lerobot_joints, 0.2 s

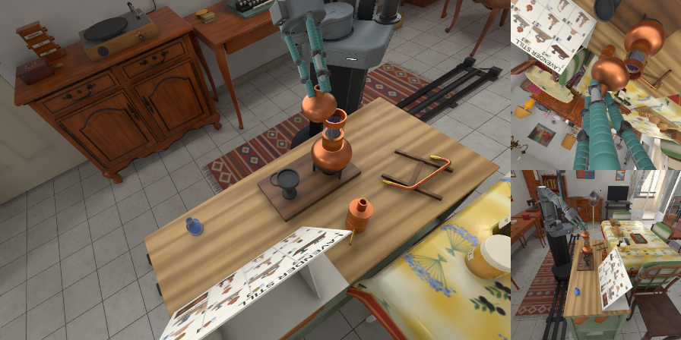R joints 36 -54 -5 117 25 36 34, 566 129 359, 52 48 -71, -53 -47 -71, 29. Torso joints 694. Base. Camera 1034 282 722, -46 -40 -79, -47 87 -16
{"j1.pos": 35.6, "j2.pos": -54.4, "j3.pos": -5.5, "j4.pos": 116.8, "j5.pos": 25.0, "j6.pos": 35.9, "j7.pos": 33.7, "grip.pos": 22, "t1.pos": 693.5, "forward.pos": 0.0, "left.pos": 0.0, "turn_left.pos": 0.0}

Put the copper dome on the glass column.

{"j1.pos": 31.4, "j2.pos": -56.1, "j3.pos": -10.1, "j4.pos": 119.1, "j5.pos": 19.1, "j6.pos": 36.1, "j7.pos": 42.0, "grip.pos": 20, "t1.pos": 693.2, "forward.pos": 0.2, "left.pos": 0.0, "turn_left.pos": 0.0}
